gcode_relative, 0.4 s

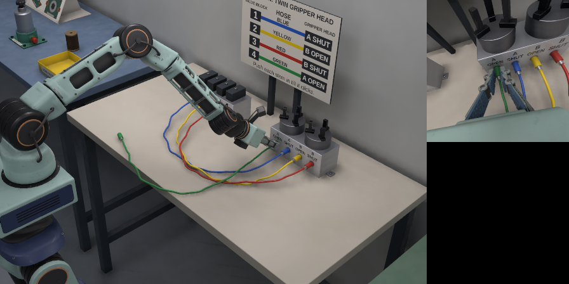R 773 -169 54, 77 0 -64, 0 -100 0, 14. Base. Camera -407 -1231 1156, 54 62 -57, 75 -66 0

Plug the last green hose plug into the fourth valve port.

G91 G1 X0.6 Y0.5 Z0.2 A0.0 B0.0 C-0.2 S35.6
